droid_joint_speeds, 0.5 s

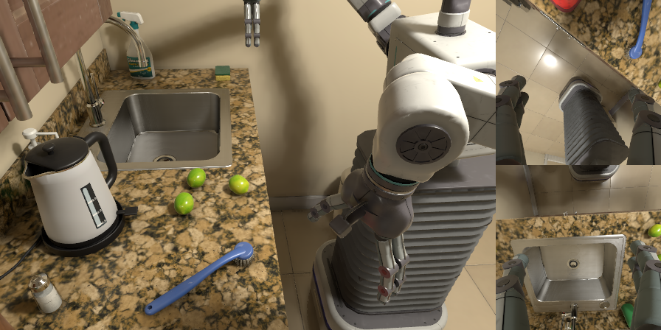R joints 146 34 -120 79 -53 98 128, 540 -167 319, 0 0 -100, 0 100 0, 126, tips 0 -75 146, 12 74 147, -12 74 147. L joints 37 106 -10 110 117 -96 140, 440 543 219, 8 -14 -99, 54 -83 16, 126, tips 0 75 145, 12 -74 147, -12 -74 147. Torso joints 230. Camera 611 871 628, -5 -80 -60, -100 6 1

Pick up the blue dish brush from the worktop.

[0.00, 0.00, 0.00, 0.00, 0.00, 0.00, 0.00, 0.00, 0.000, 0.000, 0.000, 0.000, 0.000, 0.000, 0.000, 0.000, 0.000, 0.68, -0.40, -0.70, -0.01, -0.24, -0.13, 0.23, 0.00, 0.000, 0.000, 0.000, 0.000, 0.000, 0.000, 0.000, 0.000, 0.000, 0.000]
